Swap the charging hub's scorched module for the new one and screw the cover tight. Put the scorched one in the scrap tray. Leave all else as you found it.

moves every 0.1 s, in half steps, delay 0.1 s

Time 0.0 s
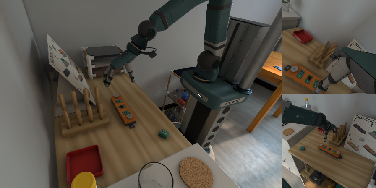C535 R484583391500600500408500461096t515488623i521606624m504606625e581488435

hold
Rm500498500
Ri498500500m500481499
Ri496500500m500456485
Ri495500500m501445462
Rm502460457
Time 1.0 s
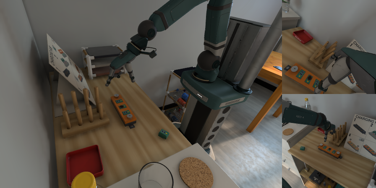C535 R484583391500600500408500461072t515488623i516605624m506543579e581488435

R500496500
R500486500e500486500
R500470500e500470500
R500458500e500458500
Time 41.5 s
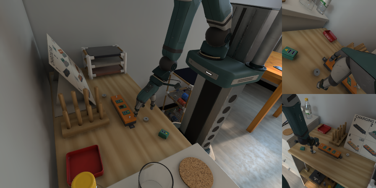C535 R511612380499600501417500444054t515500624i515593625m506544574e552474411

R406498548506514503500
R415502545504512502500
R434508537504508504500
R459516526
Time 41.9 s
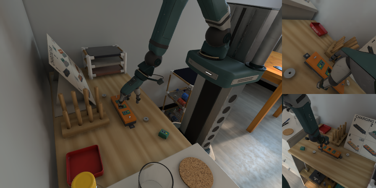C535 R492610388498600504412500452054t515500624i515593625m506544574e546476417

R478518514502502502500
R489512507
hold
hold
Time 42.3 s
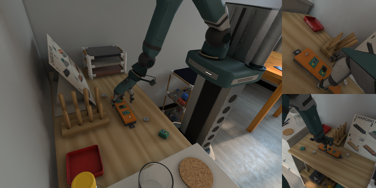C535 R487613392497600505412500453054t515500624i515593625m506544574e542479418

hold
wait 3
R502508500t501505500i500495500
R502516500
R502522500t500505500i500495500
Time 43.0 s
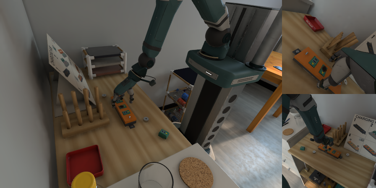C535 R487614392497600505412500453050t515502624i515590625m506544574e542479418

R500520500t500505500i500495500
R500518500t500505500i500495500
R500512500t500504500i500495500
R500506500t500504500i500495500
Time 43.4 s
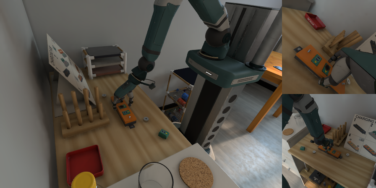C535 R487618392497600505412500453041t515508624i515584625m506544574e539482417

Rt500504500i500495500
Rt500504500i500495500
Rt500504500i499500500
Ri500496500
Rt501510499i501489499m500500497
Rt501517498i502481497
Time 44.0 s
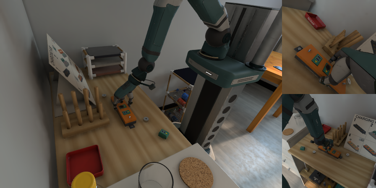C535 R487619392497600505412500453035t515512624i515580625m506544574e539483417

Rt501517498m500500497
Rt501519497i502480496m500500497
Rm500500497
Rm500500497
Rm500500497
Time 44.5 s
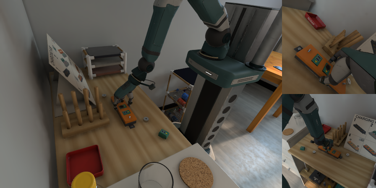C535 R487619392497600505412500453033t515513624i515578625m506544569e539483417

R500496500
R500492500m500500497
R502484500
R502480500m500500497
